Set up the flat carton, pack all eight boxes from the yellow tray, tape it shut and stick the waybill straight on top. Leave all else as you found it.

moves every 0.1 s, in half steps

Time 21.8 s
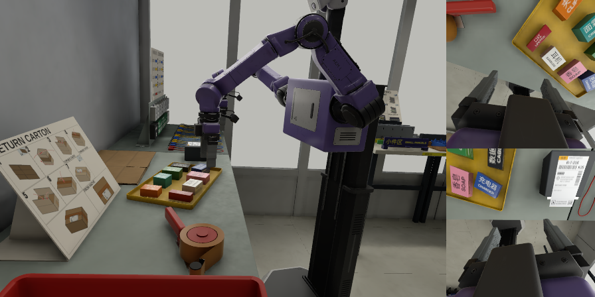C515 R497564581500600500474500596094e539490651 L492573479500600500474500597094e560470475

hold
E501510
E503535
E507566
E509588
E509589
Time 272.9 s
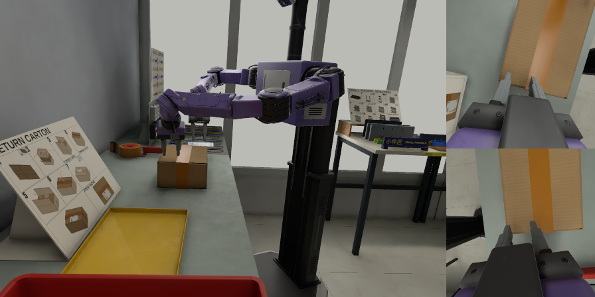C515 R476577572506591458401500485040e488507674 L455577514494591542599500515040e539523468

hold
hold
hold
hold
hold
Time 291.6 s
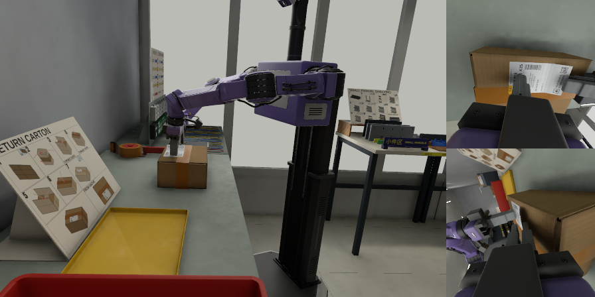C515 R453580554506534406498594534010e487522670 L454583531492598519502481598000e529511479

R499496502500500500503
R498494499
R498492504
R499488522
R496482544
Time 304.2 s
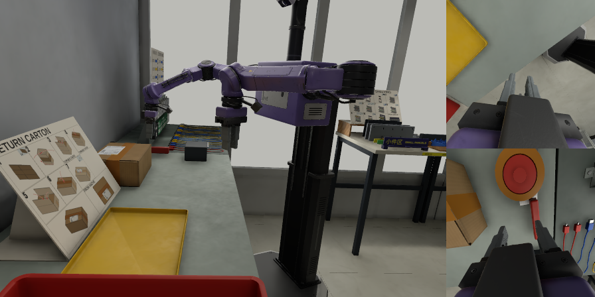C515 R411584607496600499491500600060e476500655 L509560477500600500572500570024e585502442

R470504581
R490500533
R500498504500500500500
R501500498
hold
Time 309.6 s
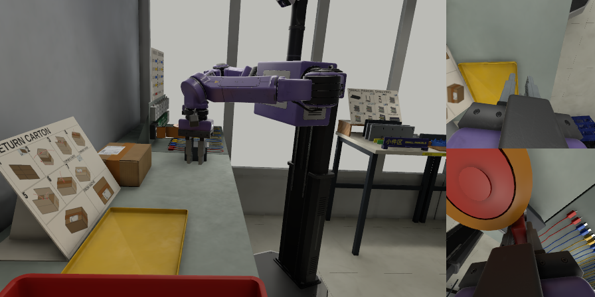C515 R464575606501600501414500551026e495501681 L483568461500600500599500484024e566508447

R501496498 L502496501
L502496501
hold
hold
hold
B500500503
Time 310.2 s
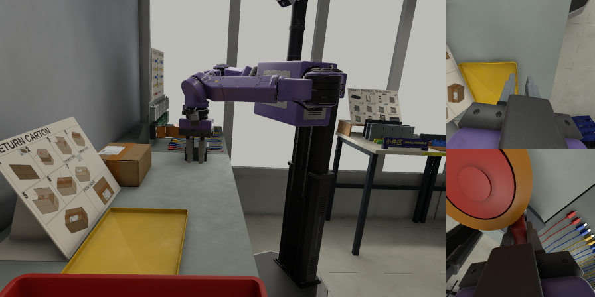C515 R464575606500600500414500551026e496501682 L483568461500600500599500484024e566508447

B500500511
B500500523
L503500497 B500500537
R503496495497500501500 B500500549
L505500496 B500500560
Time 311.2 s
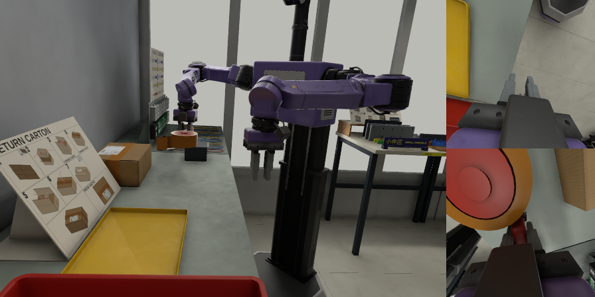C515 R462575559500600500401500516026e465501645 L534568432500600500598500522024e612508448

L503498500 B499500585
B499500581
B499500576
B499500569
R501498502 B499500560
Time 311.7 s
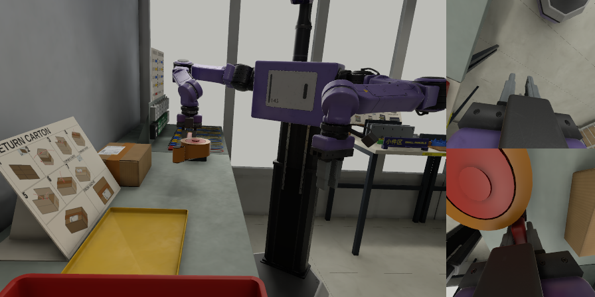C515 R470575530500600500400500491026e451501610 L570568424500600500589500545024e646508461

B499500549
L499500503 B500500537
R499496503 L496500502 B500500524
B500500512
R497496503 L494498501500502500500 B505500502
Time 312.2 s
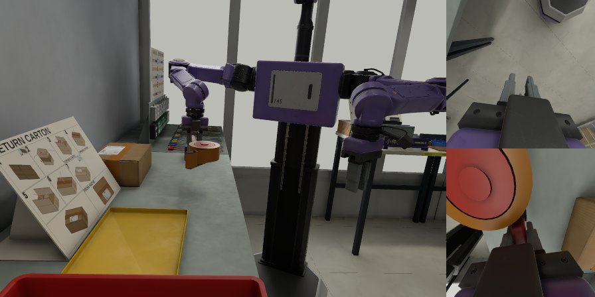C515 R476575517500600500402500480026e448501595 L588568424500600500584500555024e659508469

R499498503 L496498502 B516500499
B530500498
B542500495
B553500493
B562499494
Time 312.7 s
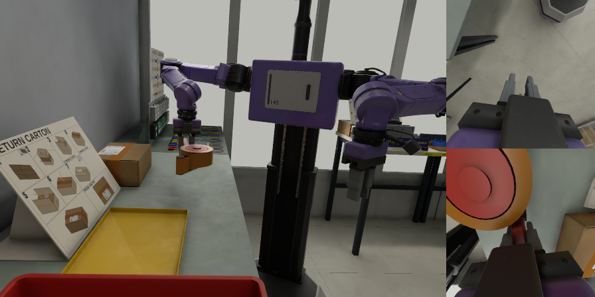C515 R469575500500600500402500479026e442502579 L582568407500600500583500555024e654508455

B568499494
B571499495
B570499497
B567499498
B561499498
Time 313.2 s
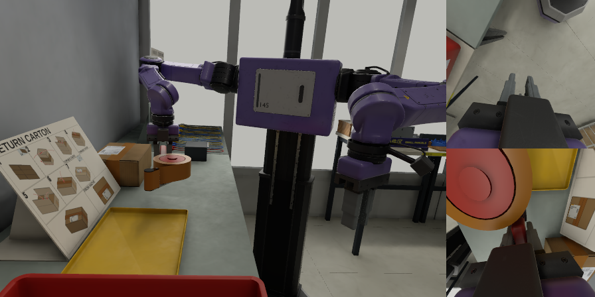C515 R456576472500600500402500480026e429502549 L568568378500600500584500554024e639508423

B552499499
L502496506 B541499500
B529499501
B515499501
B504499496
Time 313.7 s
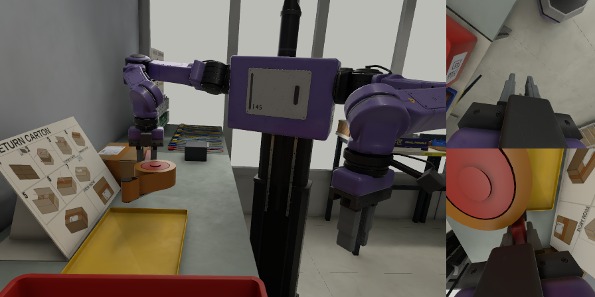C515 R448576455500600500402500480026e421502533 L560568360500600500584500554024e631508406

B499499486
B500499469
R499496503 L497498503 B500499453
R496500500 L493502499 B500499439
B500499430
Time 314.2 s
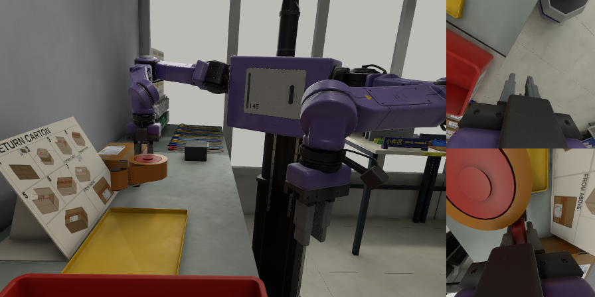C515 R441575471500600500400500494026e425502549 L538568362500600500591500542024e618508398

R500496504 B500499423
R501494504497502499500 L501496504 B500499421
L501498502 B500499422
B500499427
B500499435
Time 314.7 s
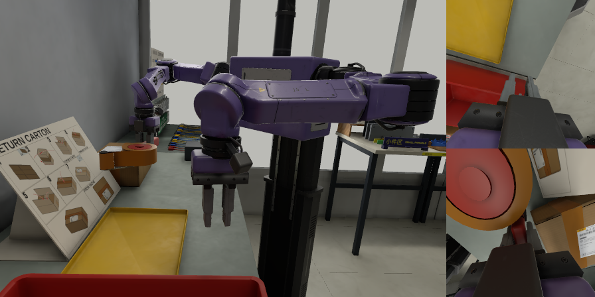C515 R434575503500600500402500521026e438502583 L499568372500600500599500517024e585508386

R503498497 B500499447
B500499461
B499499478
R502496497 L505500497
R502496494498498499500
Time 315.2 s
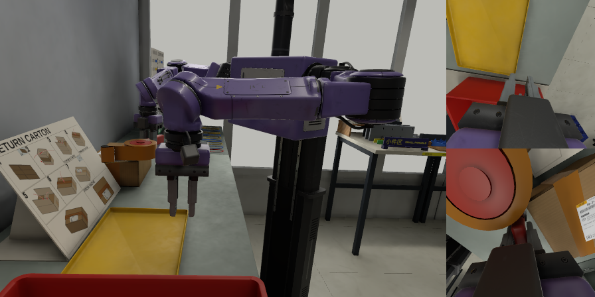C515 R434575515500600500405500530026e447502596 L486568379500600500600500507024e569508383

L505500496
hold
hold
hold
hold
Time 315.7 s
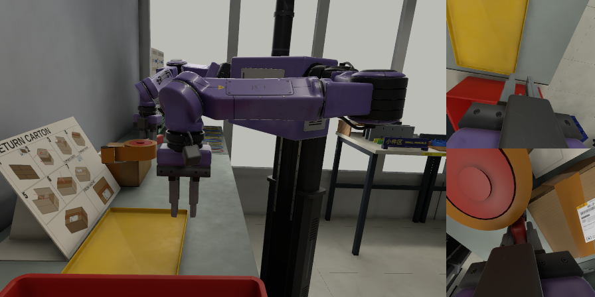C515 R434575515500600500404500529026e447501595 L486568378500600500600500507024e570508383

hold
L496556505500502500500 B500500500
L490612510
L488656516500504500500e477566510
L486654515e472568514
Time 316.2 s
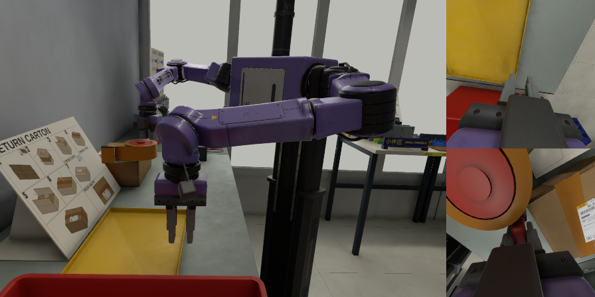C515 R434575515500600500404500529026e447502596 L485586380501600500600499506024e567513384

L493636510e476562514
L496612505e479548514
L500582503e487536510
L502558501e491528508
L502534501
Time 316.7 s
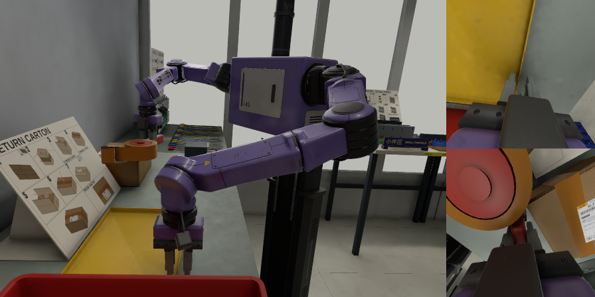C515 R434575515500600500404500529026e447502596 L484607381500600500600500505024e563524387

L501514498499502502476
hold
L500498500500500500500
hold
hold
hold
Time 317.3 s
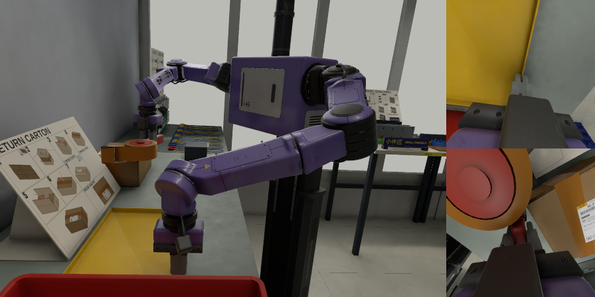C515 R434575515500600500404500529026e447501595 L484608381500600500600500505003e563525387

hold
hold
L499500502
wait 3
L501500521500502500500
L503498545500504500500
L504498576500506500500
L506498593500510500500
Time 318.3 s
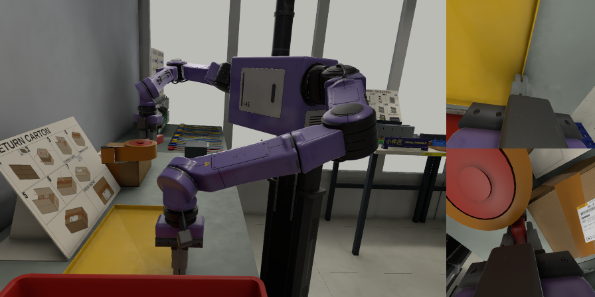C515 R434575515500600500404500529026e447501595 L484608387500600500600500504003e563524387

L507498606500510500500e499504502
L509498610500512500500e495508504
L509498610500510500500
L509500610501510498500
L507500609501510498500
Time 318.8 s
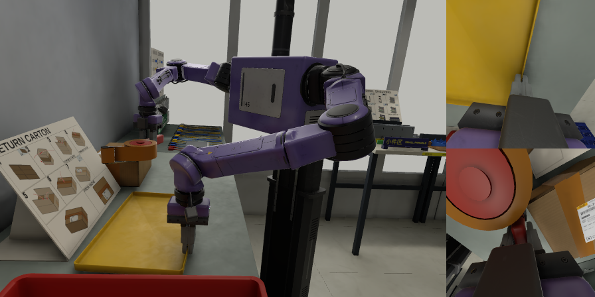C515 R434575515500600500404500529026e447501595 L485608411500600499600500498003e561525388

L507498609501510498500e470510512
L506498610502510501500
L506500610502510501500
L506500610502510501500
L507498609503512500500e456514524
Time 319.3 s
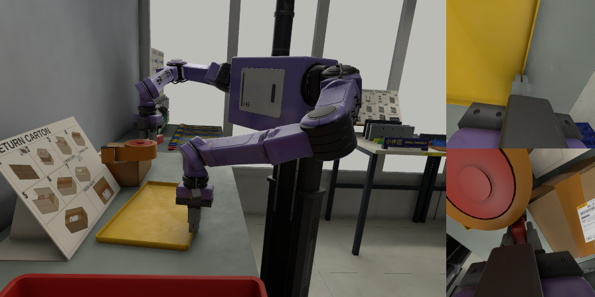C515 R434575515500600500404500529026e447501595 L486608435500600499600500492003e553527391

L507498609503512500500e452516529
L507498609503510500500e452520533
L507498612503510500500e445514538
L506498610503510500500e444516543
L506498610503512500500e442514549
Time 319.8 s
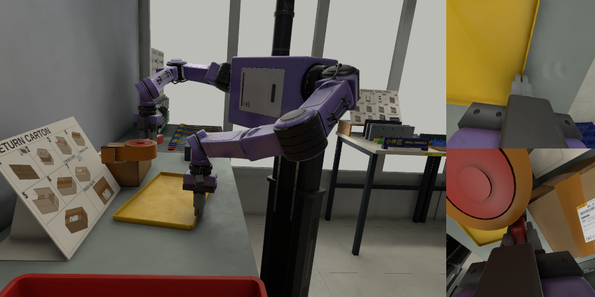C515 R434575515500600500404500529026e447501595 L488608456500600499599500486003e541530399

L506500610503510500500e444516553
L506498610503510500500e444514556
L505498605503510500500e449516559
L506498590
L505498572503506500500
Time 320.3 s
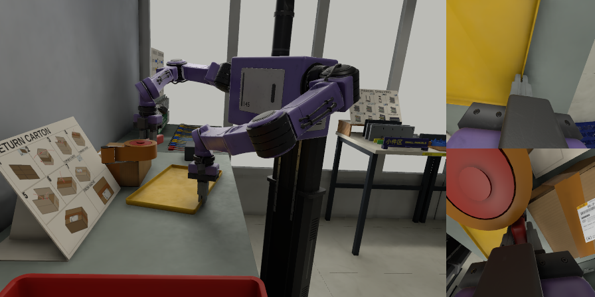C515 R434575515500600500404500529026e447501595 L489608482500600499598500479003e529533412

L504498541
L503498520503504500510
hold
hold
L501500498
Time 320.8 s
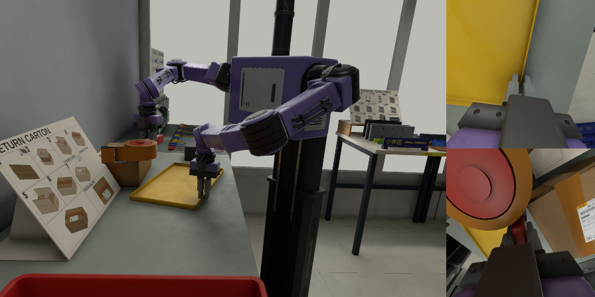C515 R434575515500600500404500529026e447501595 L489608487500600500597500477013e526533415

L501500498500500500511
hold
L501492498
L501448498e497476488
L503402492502496501500e496448476
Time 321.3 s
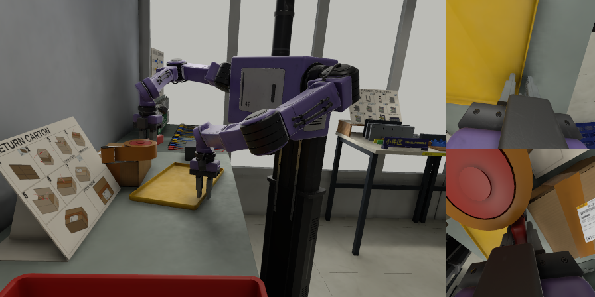C515 R434575515500600500404500529026e447501595 L489606487500600500597500477024e526532414

L515388464502488501500e512432451
L529408429500478500500e539436429
L546440391498468499500e574452411
L555460370500462497500e602462404
L560470360500458497500e622460404
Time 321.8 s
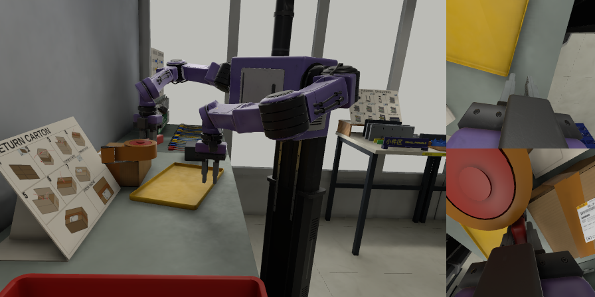C515 R434575515500600500404501530026e447501596 L495587471499600500600501494024e537520399

L561474358501456498500e639466415
L561474358498456499500e650466426
L560474357498456499500e657470444
L561474355498456499500e656470464
L561474355498456499500e661472478
